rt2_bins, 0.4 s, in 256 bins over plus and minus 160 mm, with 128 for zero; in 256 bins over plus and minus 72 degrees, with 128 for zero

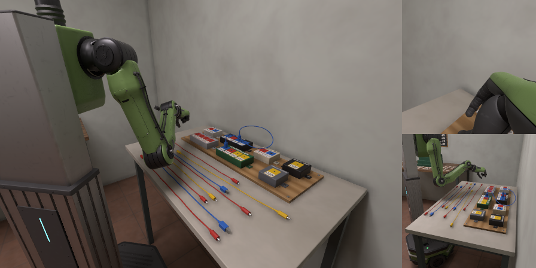R 510 -232 928, 45 14 -88, 84 -40 36, 13, tips 15 27 124, 15 66 125, 6 43 74, -10 40 66. Base. Camera -501 -531 1258, 92 17 -36, 17 -99 -2

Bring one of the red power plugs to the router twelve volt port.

0 150 194 90 167 137 118 221 128 128 128 128 128 128 128 128 128 128 128 128 128 128 128
